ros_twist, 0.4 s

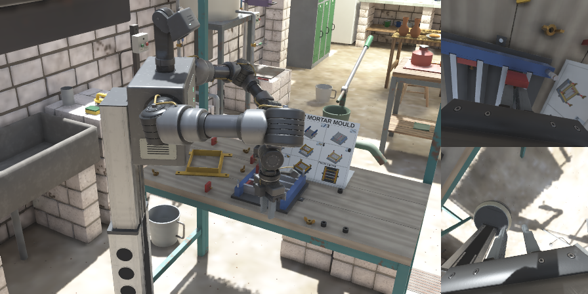R 401 -200 1072, 0 0 -100, 53 -85 0, 32. L 411 360 935, 0 0 -100, 43 90 0, 7. Base. Camera 296 -1504 1933, -4 90 -43, 100 4 1

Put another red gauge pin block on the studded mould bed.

right_twist: {linear: {x: 0.000, y: 0.000, z: 0.000}, angular: {x: 0.00, y: 0.00, z: 0.00}}
right_gripper: {position: 0.032}
left_twist: {linear: {x: 0.000, y: 0.000, z: -0.016}, angular: {x: 0.00, y: 0.00, z: 0.00}}
left_gripper: {position: 0.000}
cmd_vel: {linear: {x: 0.000, y: 0.000}, angular: {z: 0.000}}
